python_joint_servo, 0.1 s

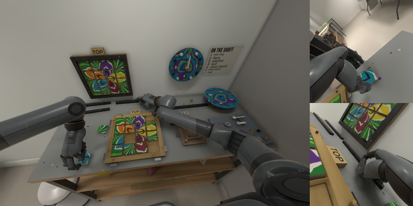R joints 35 39 -51 89 29 -22 27, 686 -60 -4, 35 28 -90, 74 51 44, 0, tips 35 77 94, 30 110 121, 6 40 64, -13 37 59. L joints 54 72 -60 120 109 -109 -128, 393 253 47, 0 0 -100, 98 -18 0, 60, tips 17 -8 124, 27 -84 125, 6 -85 124, -13 -40 66. Torso joints 587. Base. Camera 131 -17 546, 71 -15 -69, -21 -98 0
right.servo_j([0.618, 0.682, -0.893, 1.545, 0.508, -0.390, 0.479])
right.gripper.move(0.000)
right.move_thumb(0.035, 0.077, 0.094)
right.move_index(0.030, 0.110, 0.121)
right.move_middle(0.006, 0.040, 0.064)
right.move_ring(-0.013, 0.037, 0.059)
left.servo_j([0.935, 1.253, -1.046, 2.097, 1.906, -1.897, -2.238])
left.gripper.move(0.060)
left.move_thumb(0.017, -0.008, 0.124)
left.move_index(0.027, -0.084, 0.125)
left.move_middle(0.006, -0.085, 0.124)
left.move_ring(-0.013, -0.040, 0.066)
torso.move(0.587)
base.move(0.000, 0.000, 0.000)

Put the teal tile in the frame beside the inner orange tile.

right.servo_j([0.631, 0.663, -0.899, 1.512, 0.516, -0.374, 0.473])
right.move_thumb(0.035, 0.077, 0.095)
right.move_index(0.029, 0.111, 0.120)
right.move_middle(0.006, 0.039, 0.065)
left.servo_j([0.979, 1.239, -1.140, 2.064, 1.892, -1.850, -2.262])
left.move_thumb(0.016, -0.008, 0.124)
left.move_index(0.027, -0.085, 0.125)
torso.move(0.588)
